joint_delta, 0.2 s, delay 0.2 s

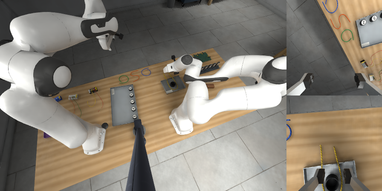R joints 69 -56 -96 160 -113 43 -117, 452 -396 124, 43 -4 -90, 2 -100 6, 36. L joints 50 10 -26 106 9 61 89, 615 88 344, 4 -9 -100, -93 35 -7, 80. Camera -100 -12 891, 42 -8 -91, -19 -98 0

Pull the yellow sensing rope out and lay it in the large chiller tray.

R619437372467353492560500 L500502500498500502500500
